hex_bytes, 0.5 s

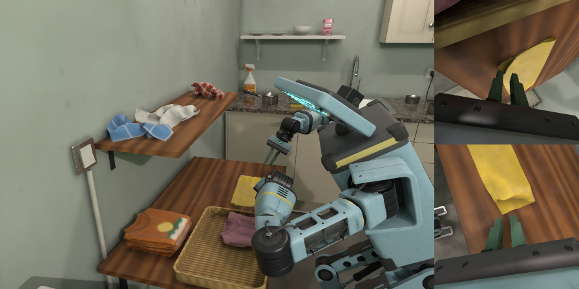R 242 613 1306, -53 77 -36, -83 -38 40, 14. L 171 657 1038, -19 74 64, -69 -56 45, 14. Base. Camera 1491, 0 37 93, 100 1 0

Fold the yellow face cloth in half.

800800800800800800DEE7B48356D0800800800DF8800800800
